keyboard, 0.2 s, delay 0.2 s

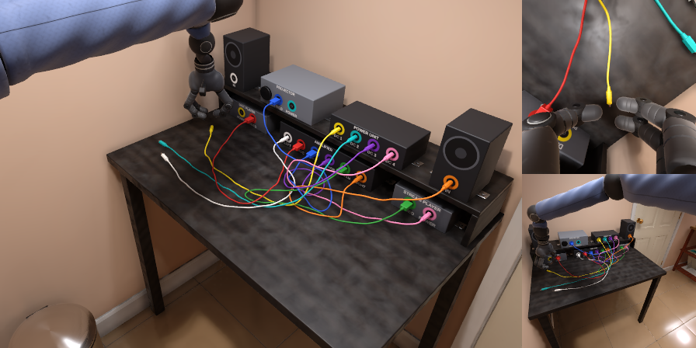R -162 716 1283, 2 99 12, -99 1 12, 19, tips 0 -21 158, 15 20 160, -15 20 161. Base. Camera 775, 1 60 80, 100 -1 0

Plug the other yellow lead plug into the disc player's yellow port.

> q1 x1
